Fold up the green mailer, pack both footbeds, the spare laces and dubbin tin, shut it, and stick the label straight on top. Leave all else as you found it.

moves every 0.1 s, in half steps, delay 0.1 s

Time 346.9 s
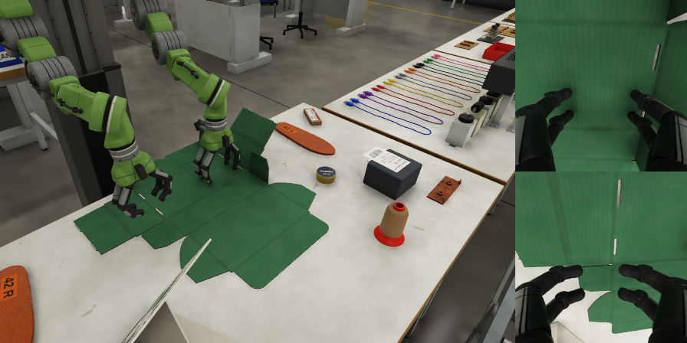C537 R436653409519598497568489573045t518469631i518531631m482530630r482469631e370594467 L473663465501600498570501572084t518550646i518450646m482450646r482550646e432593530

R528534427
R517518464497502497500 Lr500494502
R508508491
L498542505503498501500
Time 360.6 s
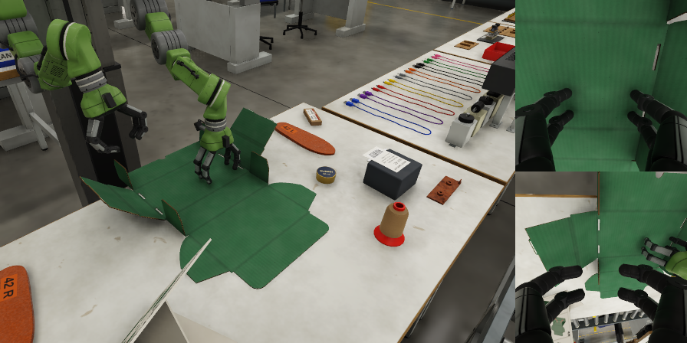C537 R422620430533594487566487574046t518469631i518531631m482531631r482469631e354598485 L473663465501600499570501572084t518550646i518450646m482450646r482550646e432592530

Rt500465513i500532514m500532514r500468514
Rt501471506i500527507m500527507r500473507
Rt501483501i500519501m500519501r500481501 Lm500501500
Rt500492499m500510499 Li500506503
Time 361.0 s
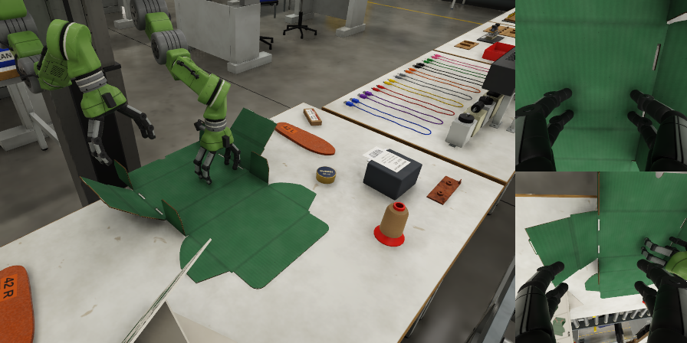C537 R422620430533594487566487574114t518434648i518564647m482564647r482435647e354598485 L473663465501600499570501572084t518550646i518450646m482449647r482550646e432592530

Ri500504499
hold
hold
R498510513494486502500t500509500i500495500m500494500r500506500 Li500506502
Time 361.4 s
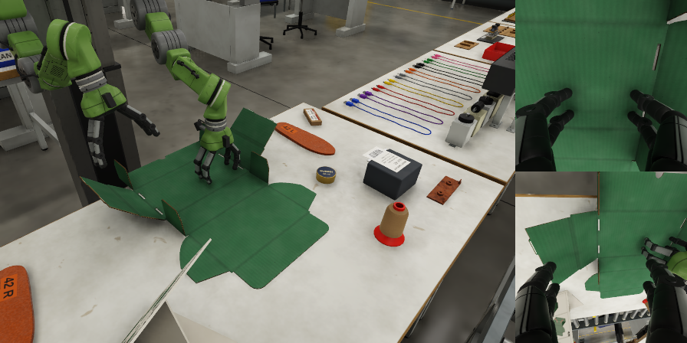C537 R422620430533594487566487574126t518426647i518574647m482574647r482426647e354598485 L473663465500600498570501572084t518549646i518450647m482450647r482550646e432592530

R491516530487474505500t500512500i500489500m500489500r500512500
R488518540484466508500t500511500i500488500m500488500r500511500
R488518540485466507500t500508500i500489500m500489500r500511500 Lr500488502
R488518540485466507500t500506500i500489500m500489500r500511500
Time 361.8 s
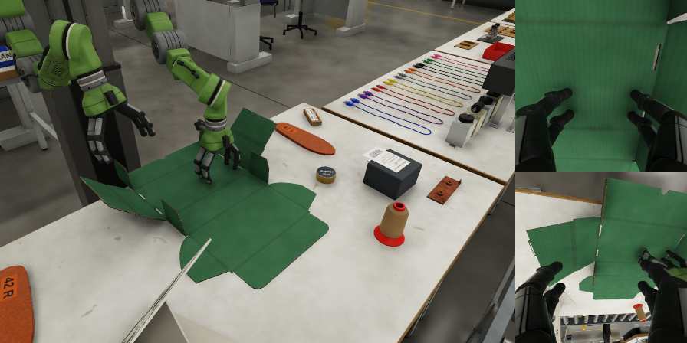C537 R420622436533593485554494584110t518437647i518563647m482564647r482436647e349600490 L473663465500600498570501572084t518549646i518450647m482450647r482550646e432592529

R488518540485466507500t500505500i500489500m500489500r500511500
R488518540485468507500t500505500i500489500m500489500r500511500
R488518540485468507500t500506500i500489500m500489500r500511500
R488518540486466509500t500507500i500489500m500489500r500511500 Li500506501
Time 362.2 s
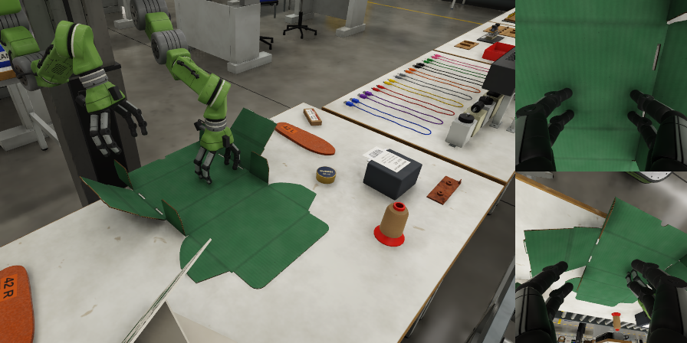C537 R416625445533593482533506594090t518444647i518551647m482551647r482449647e342601497 L473663465500600498570501572084t518549646i518450647m482450647r482550647e432592529

R489518537484466510500t500508500i500490500m500490500r500510500
R492520539486468509500t500508500i500495500m500495500r500505500
R496522537485468507500t500509500i500497500m500497500r500504500
R501526535486466509500t500504500m500499500r500501500
